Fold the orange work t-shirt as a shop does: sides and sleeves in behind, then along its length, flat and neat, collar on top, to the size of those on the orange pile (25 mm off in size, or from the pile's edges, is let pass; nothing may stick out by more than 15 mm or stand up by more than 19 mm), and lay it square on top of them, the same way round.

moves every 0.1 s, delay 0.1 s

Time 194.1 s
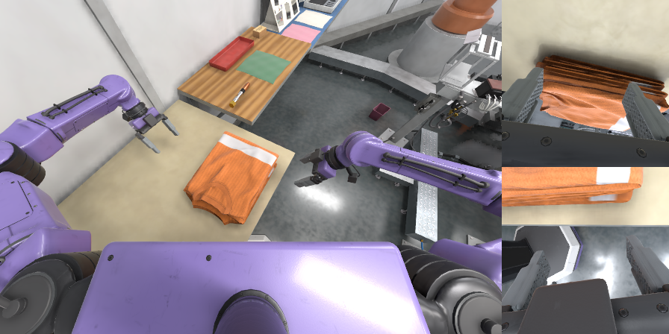C562 R546637318450585513533505594094e633569253 L416637352543586471549505587094e383570288 E500562

R516507494505499503500 L497507510501498494500
R514507493505499503500 L497507508501498495500
R509505494 L498505506501499496500
R505503496502500501500
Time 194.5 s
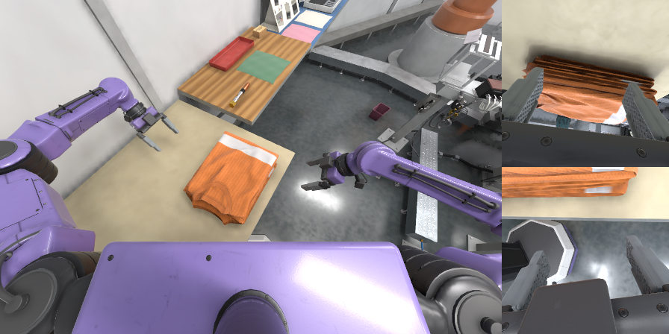C562 R552639316446582518532501595094e634573243 L416639356549583473548501588094e385572290 E500562

L500501502500500499500
hold
hold
hold
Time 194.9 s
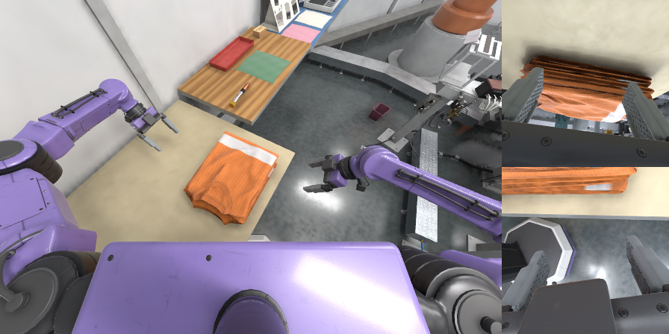C562 R552640315446582519532500595094e634574242 L415640356550582473548500588094e385573290 E500562

R496498503499500499495 L502499495501500501494
R492496506499501498489 L505497491501500502489
R488494509498501497500 L507496487502500503500
R485494509498502496495 L509495486502500504494
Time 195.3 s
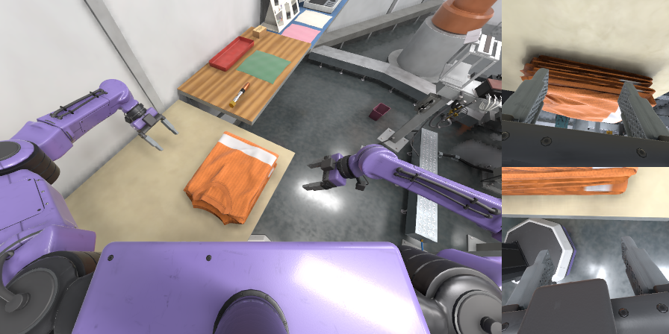C562 R551639316447583518532500595083e633572246 L416639355549583474548500588083e383571288 E500562

R482493509498502495500 L510495484502500505500
R479493507498502495494 L512495482503501505495
R476493505498502495500 L513496480503501505500
R474493503498502494495e488486538 L514496478503501505494
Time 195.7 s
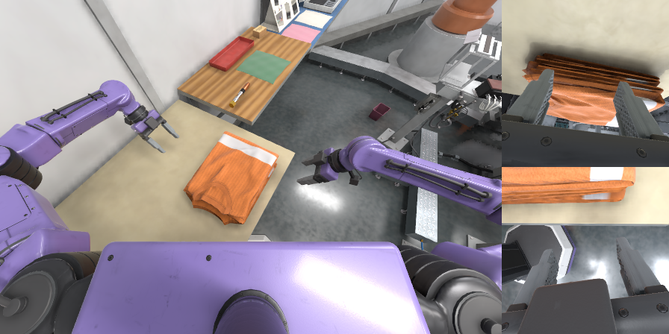C562 R545637319452586517534501594072e631567258 L420638349544586476548500588072e378569282 E500562

R472494501498502494500 L514496477503500505500
R470495498497502494494 L515497476503500506495
R468495495497503494500 L516498475503501506500
R466496493497503493495 L517498475503501506494
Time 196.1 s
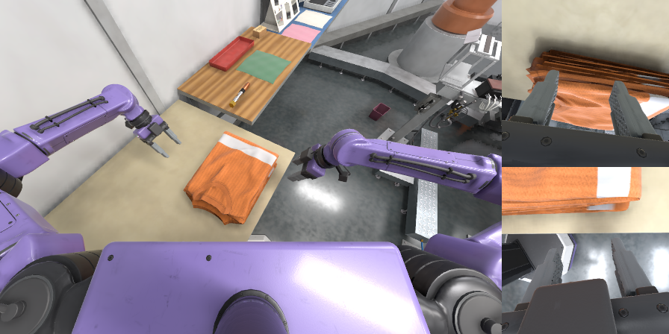C562 R535635319459590515537501593061e626561271 L425637342538590479548500588061e375567276 E500562

R464497490497503493500 L517499475504501506500
R464499487497503493494 L517500475504501507495
R463500484497503493500e462481541 L517502474504501507500
R463502482497502493495e457484540 L517503475504500507494
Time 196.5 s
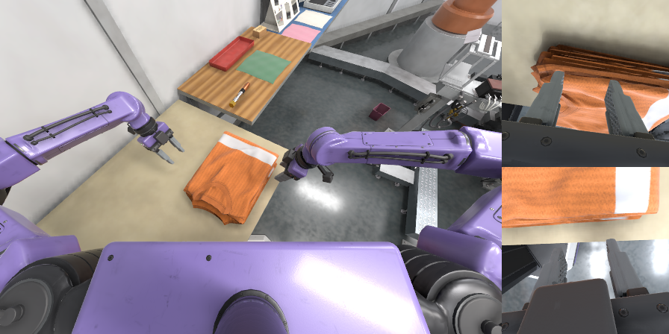C562 R523634316467593513540501592050e615554286 L430636333531594483549499587050e372566271 E500562

R464503481497502493500e455485537 L517505476504500506500e496503492
R464505480496503493494e451485535 L516506477503501507495e496504494
R465506479496503493500e449487531 L515507478503501507500e498503496
R467508478496503493495 L514508479504501507495
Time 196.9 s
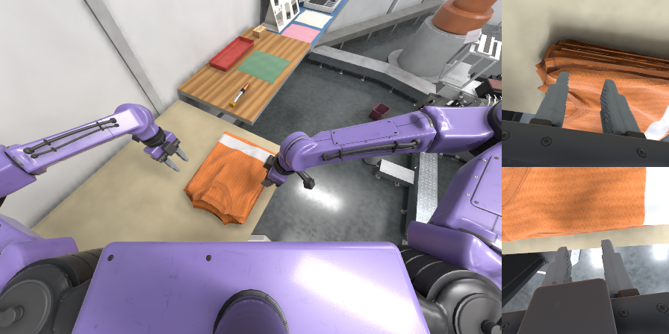C562 R511636310476596510543501590039e599549298 L436638325523596487550500587039e371568269 E500562

R469510478497502493500 L513509481504500506500
R471511478497502493494 L512510482504500506494
R474512478497502494500 L511510484503501506500
R476513479497503494495e456501513 L510511486503501506495
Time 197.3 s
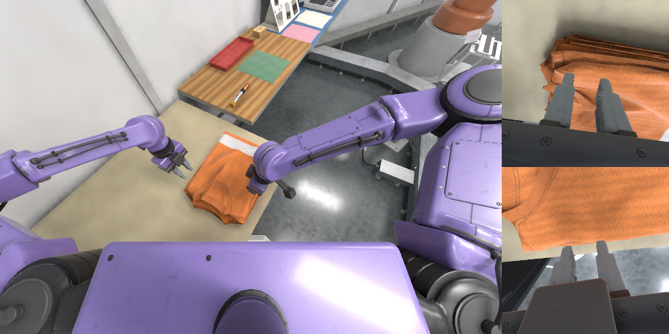C562 R501639303484599507546501589028e581546306 L440641319516598492550499587028e371568269 E500562

R479514481497502494500 L508512489503501506500
R482515483497502494494 L507513491504500506494
R485516484497502495500 L505513493504500506500
R487516485498502495495 L504513494503500505495
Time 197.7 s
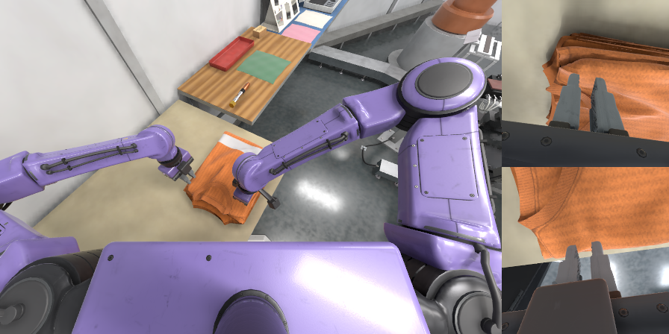C562 R494644296492600504548501588017e568547309 L443646315509600495551500586017e372568271 E500562

R490516487498502495500 L503512495503501505500
R492516489498502496496 L502512497502501505496
R495515491498502496500e482511503 L501511498502501504500
R496513493498501497500 L500510499502500503500
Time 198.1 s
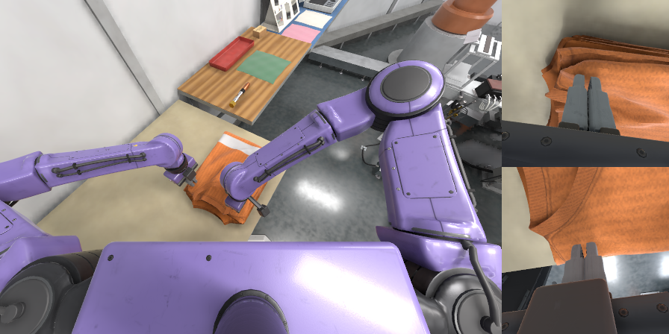C562 R490649292497600501551500586005e559550310 L444650314503600499551500586006e374569275 E500562

R498509496 L500507500502500502500
hold
hold
hold
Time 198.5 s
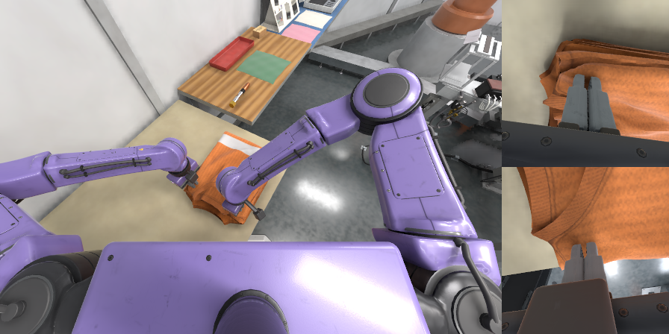C562 R489652291500600500551500586005e557552310 L444652313500600500552500586006e374569275 E500562

R500501499 L500501500
R500503499 L500503500
R500505500 L500504500
R500506500 L500505500
R500506500 L500506500
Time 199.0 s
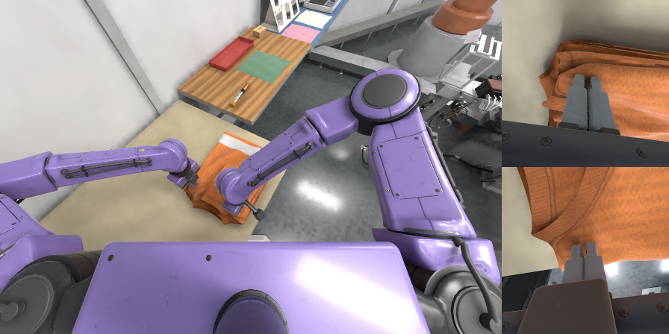C562 R489653291500600500551500586005e557552310 L444653313500600500552500586006e374569276 E500562

R500506500 L500507500
R500506500 L500506500
R501505500 L500505500
R501504500
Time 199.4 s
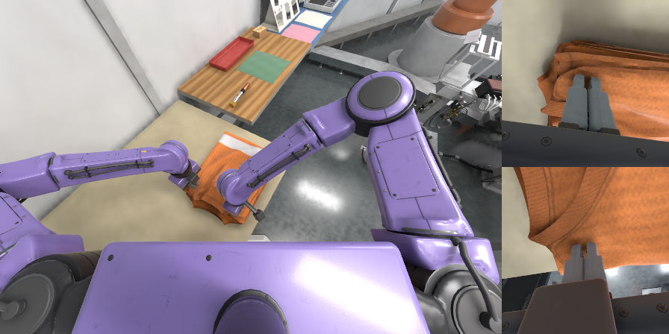C562 R489655291500600500551500586005e556554311 L444655313500600500552500586006e375570276 E500562

hold
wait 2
R500501500
L500501500
R500502500
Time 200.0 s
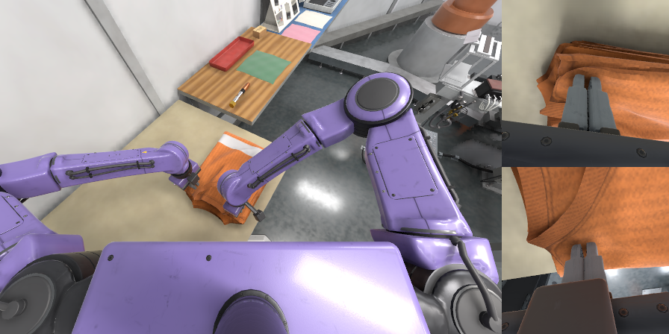C562 R489656291500600500551500586005e556554311 L444656313500600500552500586006e375570276 E500562

R500502500
R500502499 L499500499
R500501498 L498500499
R499501497 L497500499
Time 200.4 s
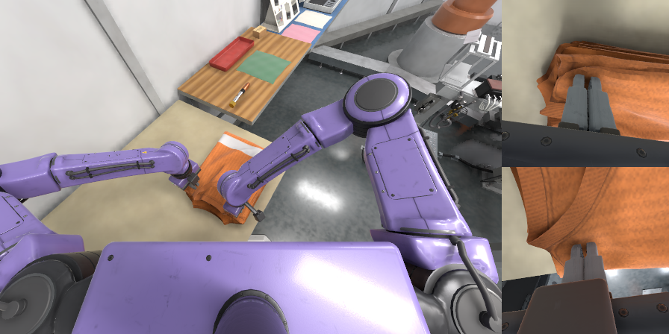C562 R489657290500600500551500586005e556554311 L443656313500600500552500586006e375570276 E500562

R499500496 L497500499
R499500495 L497500499
R499500495 L496500499
R499501495 L496500499
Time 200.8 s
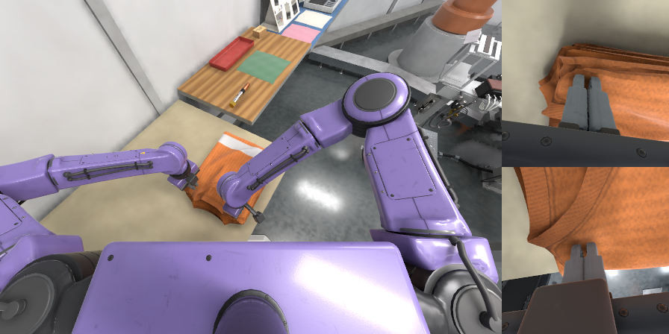C562 R489657289500600500551500586005e555554311 L442656313500600500552499586006e374570275 E500562

R499501495 L496500499
R500501495 L497500499
R500500495 L497500499
R500500496 L497500499
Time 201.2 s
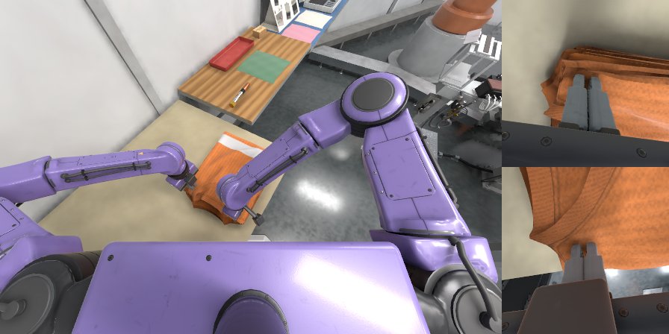C562 R489657288500600500551500586005e554553310 L441656313500600500552499586006e373570274 E500562

R499500496 L497500499
L497500499
hold
R500501499
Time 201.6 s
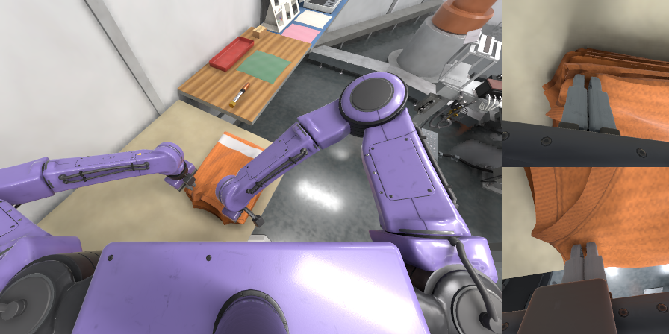C562 R489657287500600500551500586005e553553310 L440656313500600500552499586006e373570273 E500562

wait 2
R499500498
R499500497e498503500 L499500499
R498500496e498503500 L498500498
R498501495e497503500 L497500497
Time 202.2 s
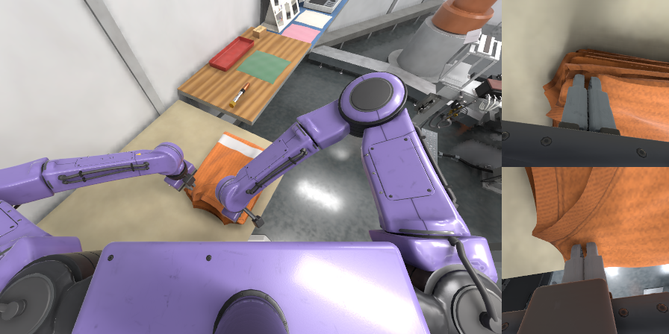C562 R488657286500600500551500586005e553554310 L440656312500600500552499586006e373570272 E500562

R498501495e497503500 L497500497
R498500495 L497500497
R498500496
R499500496 L498500498
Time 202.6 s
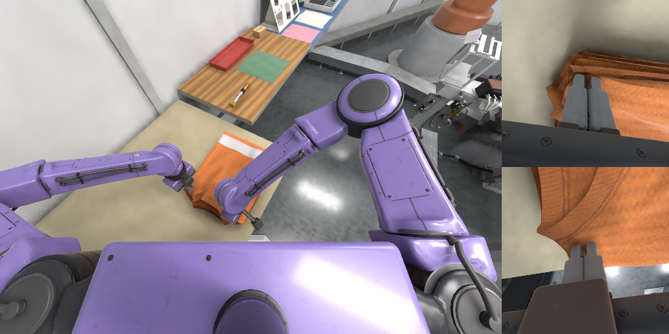C562 R488657285500600500551500586005e552554310 L439656312500600500552499586006e372570271 E500562

R499501496 L498500498
R498501496 L497500498
R498500496 L497500498
R498500496 L497500498
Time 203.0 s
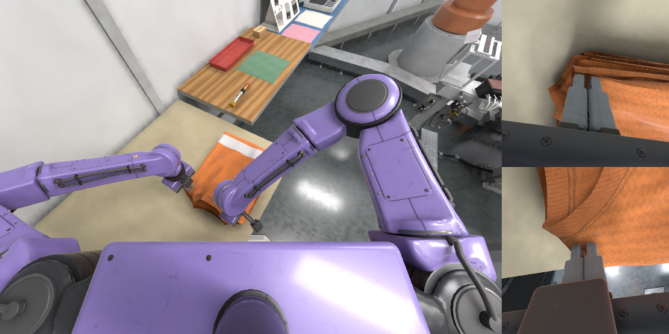C562 R487657284500600500551500586005e551554310 L438656311500600500552499586006e371570270 E500562

R499497497 L498498498
R499494498 L499494499
R500490499 L500490500
R500487500 L500487500
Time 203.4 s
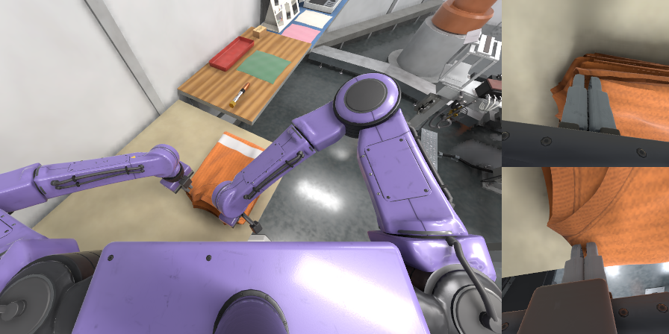C562 R487656283500600500551500586005e551553310 L438655310500600500552499586006e371570268 E500562

R501483501 L500483500
R502480502e509489498 L501479500
R502476503e510488497 L500476500
R501476502e509488497 L501476500
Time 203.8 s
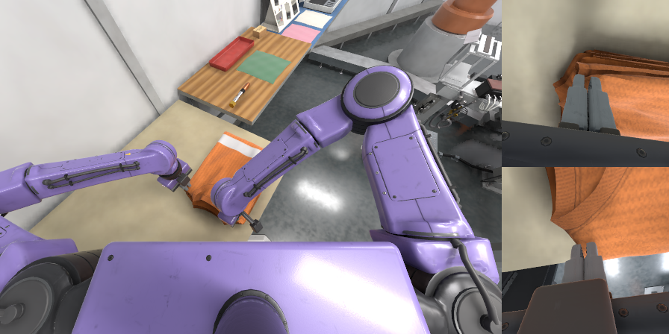C562 R487650283499600500551500586005e554549309 L438649311500600501552499586006e370568267 E500562

R501482502e506490497 L500483500
R500491500500500499500e502495499 L500491499
hold
L500499500
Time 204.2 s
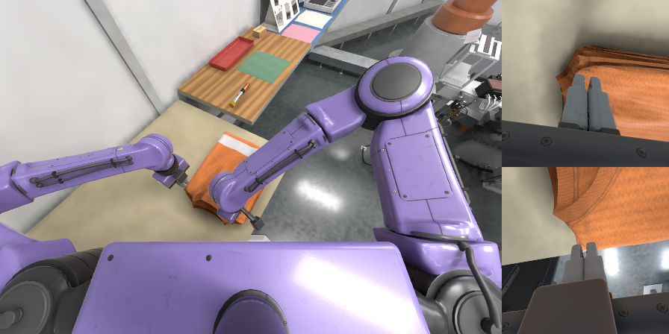C562 R487644284500600500551500586005e555546309 L438643310500600501552499586006e370568266 E500562

R500500500
hold
hold
R502502501 L501502501
R503504502 L502505501
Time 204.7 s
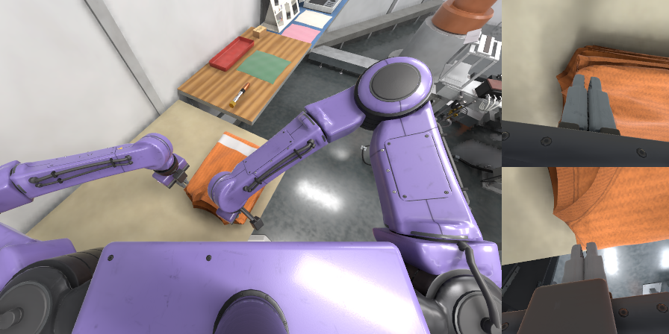C562 R487644284500600500551500586005e555546309 L438643310500600500552500586006e370568266 E500562

R505507502 L503507502
R506509502 L504508502e504504508
R506510502 L504510502e502506507
R506511503 L504511502e503505507
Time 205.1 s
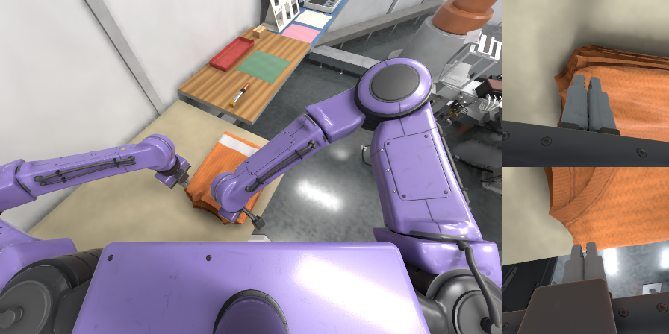C562 R489647284500600500551500586005e556548309 L439645311500600500552500586006e371568268 E500562

R505512503 L503512502500500500500
R505513503 L503513502
R504513502 L502513501
R503513501 L502513501
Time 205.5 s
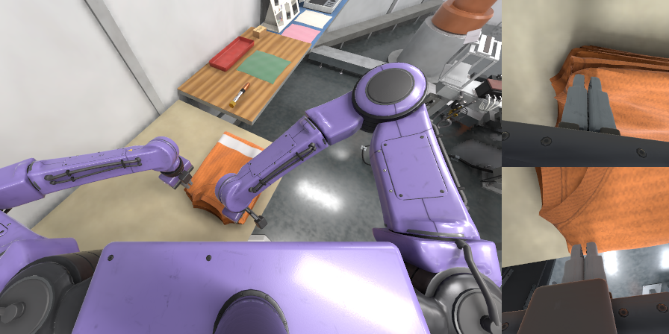C562 R491651285500600500551500586005e556550310 L440650312500600500552500586006e372569270 E500562

R503513501 L502512501
R502512500 L501512501
R501511500 L501511500
R501509500e500508502 L500509500
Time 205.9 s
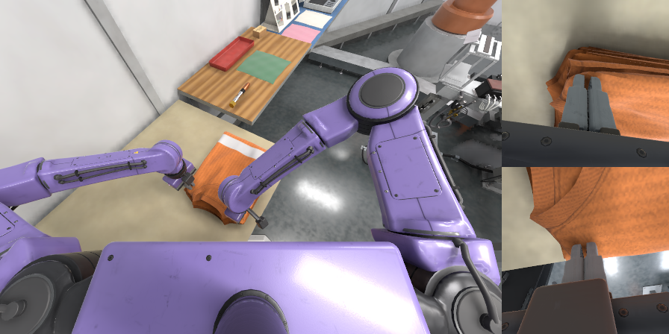C562 R491655286500600500551500586005e555552310 L440654312500600500552500586006e373570272 E500562

R501506500 L500506500
R500503500 L500503500
R500501499 L500501499
R499501498 L498501499
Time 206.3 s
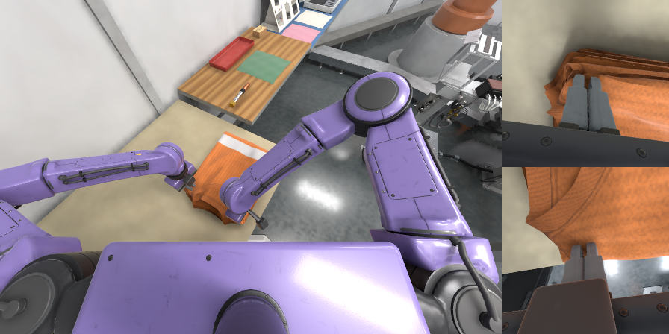C562 R491657286500600500551500586005e555554311 L440656312500600500552500586006e373571273 E500562

R499501497 L497500498
R498501496 L497500498
R498501495 L497500498
R498501495 L497500498
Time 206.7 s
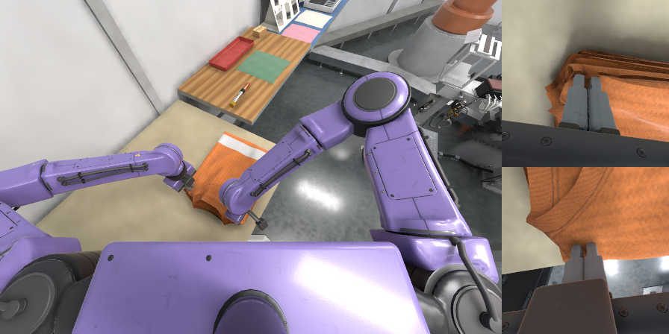C562 R491657285500600500551499586005e554553310 L439656312500600500552500586006e372571271 E500562

R498500495 L496500498
R498500495 L496500498
R498501494 L496501498
R498501495 L496501498
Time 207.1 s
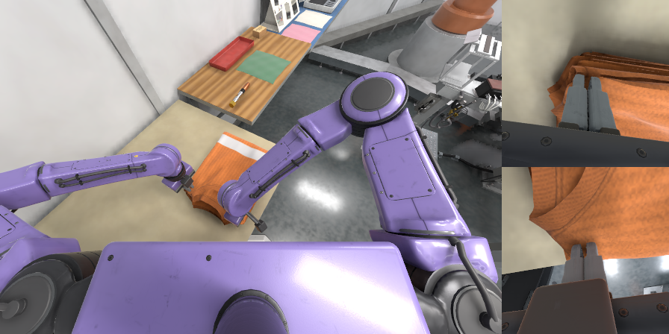C562 R490657284500600500551499586005e553553310 L438656311500600500552500586006e371571270 E500562

R498501495 L496500498
R498500495 L497500498
R498501495 L497500498
R498501495 L496500498
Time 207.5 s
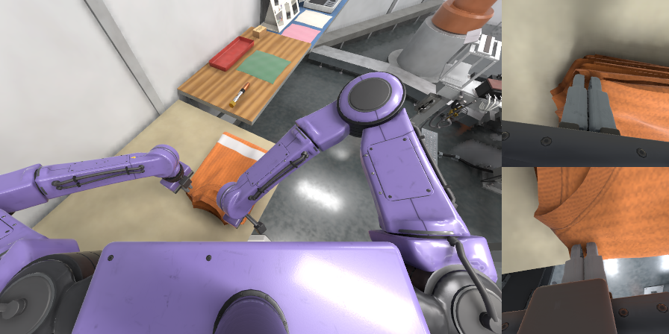C562 R490657282500600500551499586005e552553310 L437656310500600500552500586006e371571268 E500562

R498501495 L496500498
R498500495 L496500498
R498500495 L497501498
R499501495 L497501498
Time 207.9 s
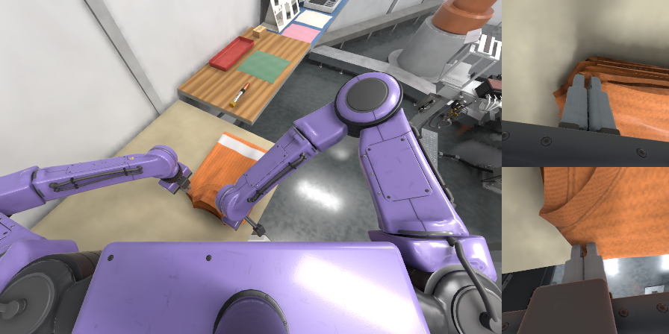C562 R489657281500600500551499586005e551553310 L436656310500600500552500586006e370571267 E500562

R499501497
hold
L499500499
hold
hold
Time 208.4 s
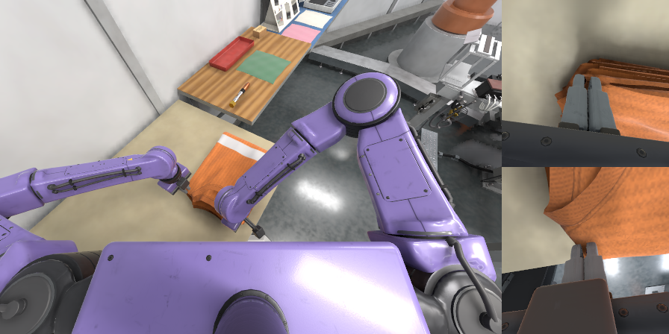C562 R489657280500600500551500586005e550553310 L435656309500600500552500586006e370571266 E500562

hold
R500497499 L500496500
R500493499 L500493500
R501488500e507495500 L500487500
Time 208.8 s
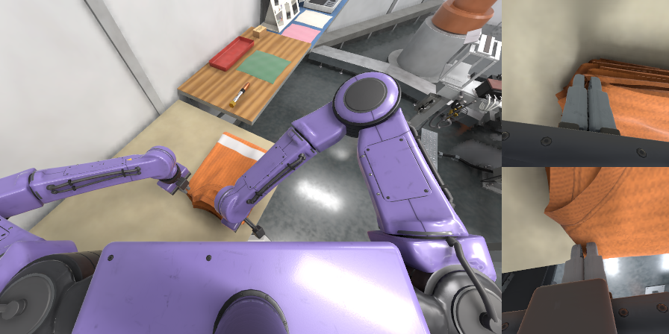C562 R489656280500600500551500586005e550552310 L435655309500600500552500586006e370571265 E500562

R501484502 L500483500
R501478503 L501478500
R502475504500500500506 L500476500500500500506
R503477506501500501500 L500479501499500499500
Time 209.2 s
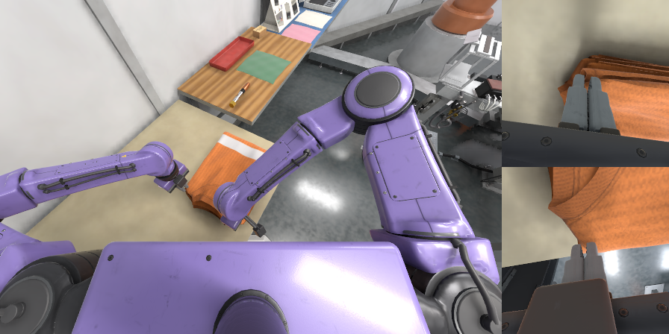C562 R489650281500600500551500586011e553549309 L435649309500600500552500586012e369570264 E500562

R505482509501499502506 L500483503499500498505
R507486513501499504500e524494499 L499487506498500497500
R509487517501499504505e529497500 L499488508498499496505
R511487519502499505500e533497499 L498489509497499496500
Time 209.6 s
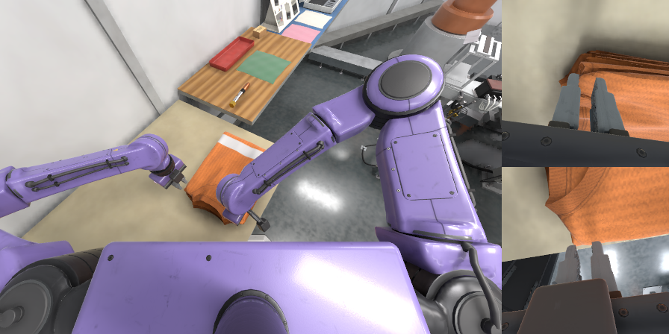C562 R492644284497600501550501586022e561546309 L435644311503600499551499586022e369568262 E500562

R513486521503498505506e534496497 L497489510497499495506
R516486522503498505500e538496495 L496489512497500495500
R518486523503498505505e541497493 L495488514497500494505
R520486524503498506500 L494488517497500494500
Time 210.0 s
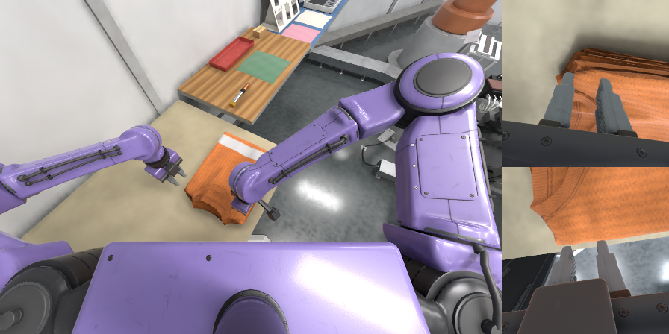C562 R496639292490599504548501588033e573545307 L434640315509599495551499586033e369568262 E500562

R522487525503497506506 L493489519496499494506
R525488526503497506500 L492490521496499494500
R527489527503497507505 L491491523496499494505
R529491526503498507500e553511478 L490492525496500493500
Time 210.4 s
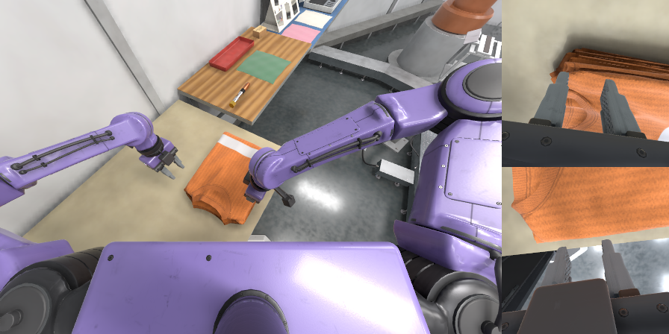C562 R504635300483598507545501589044e589545302 L431636321516598491550500587044e369567263 E500562

R531492526503498507506e554513474 L490493526496500493506
R533494524504498507500e551516471 L490494527497500493500
R534495524504497507505e549517467 L489495528497499493505
R534497522504497507500e545519465 L488497528496499493500
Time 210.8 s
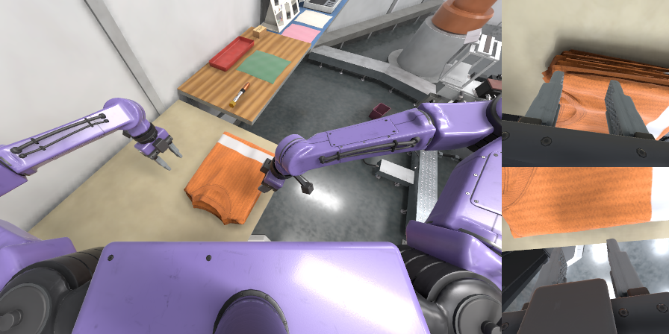C562 R515633309474596511543502590055e607550293 L428634330524596487550499587055e371566268 E500562

R534498520503497507506e543521462 L488498529496499493506
R535500518503497507500 L489499529496499493500
R535501516503498507505 L489500529497499493505
R534502514504498507500 L490502528497499494500e511504521
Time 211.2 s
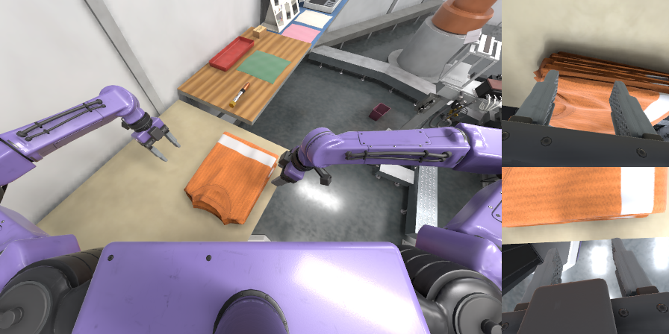C562 R527632315465593513539502592066e621557279 L424634340533593482549500587066e374565274 E500562

R533504511504498506506 L490503527497500494506e512506521
R532505508503498506500 L491504525497500494500
R530506506503498506505 L492505524497500494505
R528507503503498506500 L493506523497499494500
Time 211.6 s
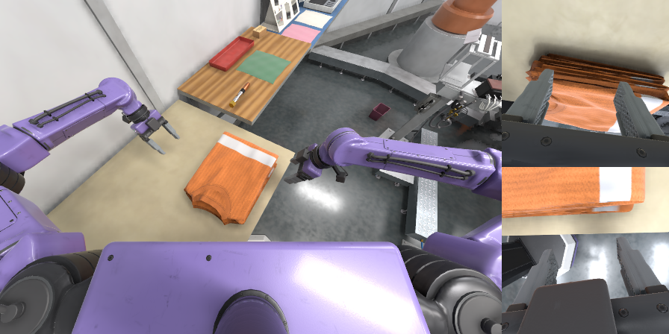C562 R537633318458589516537501593077e629564265 L420635349539589478549500587077e378567282 E500562

R527508500503498506506 L494506521497499494506
R524509498503498506500 L495506519497499494500
R522509496502498505505 L496506517497499495505
R520509495502498505500 L496507515497499495500
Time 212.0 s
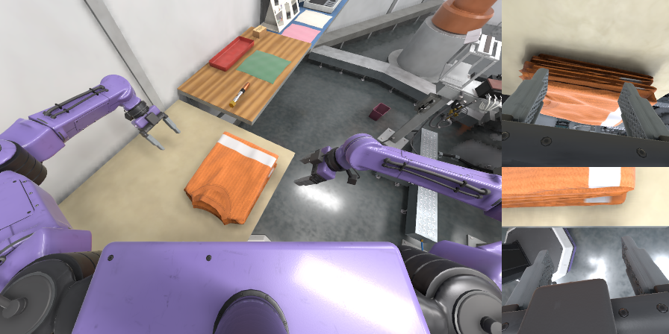C562 R546636318451586518534500594088e633569253 L419637356545585475548500588088e384569289 E500562

R518508494502498505506 L497507513498500496506
R515508493502498504500 L498507511498500496500
R513507493502499503500 L500506509499500497500
R508505494501499502500 L500504506
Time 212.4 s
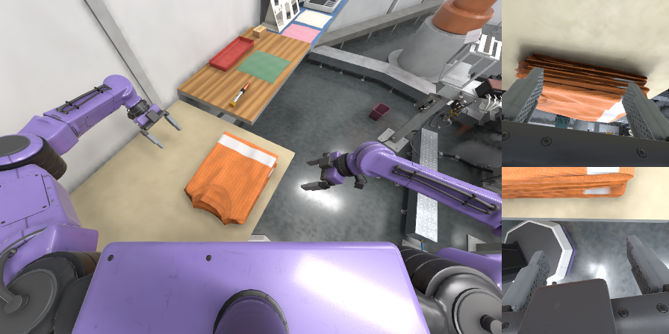C562 R551639316447583518532500595094e634573244 L418639360550582473548500588094e388572294 E500562

R504503497
hold
hold
hold
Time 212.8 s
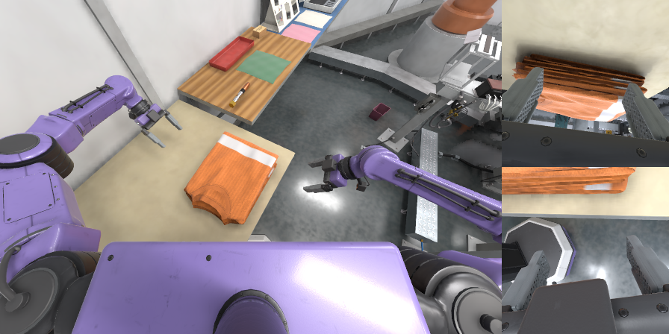C562 R552640315446582518532500595094e634573242 L418640361550582473548500588094e389573294 E500562

hold
hold
hold
hold
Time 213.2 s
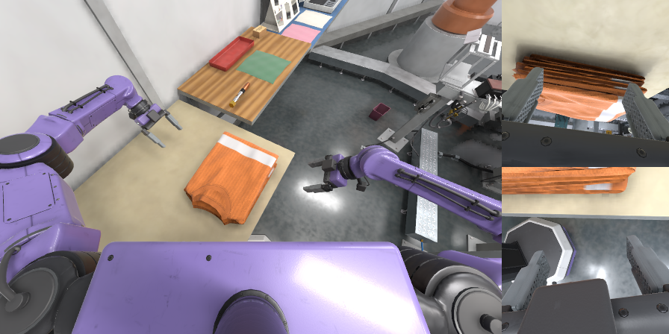C562 R552640315446582518532500595094e634573242 L418640361550582473548500588094e389573294 E500562

hold
hold
hold
hold
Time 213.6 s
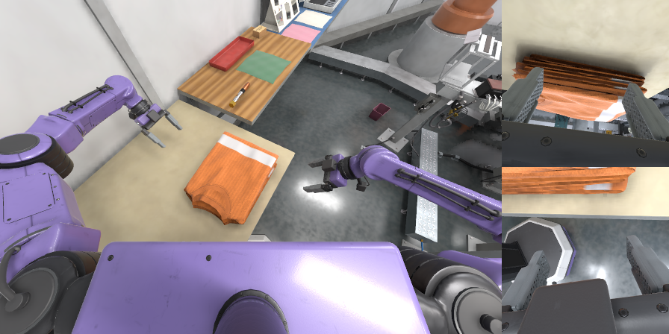C562 R552640315446582518532500595094e634573242 L418640361550582473548500588094e389573294 E500562

done
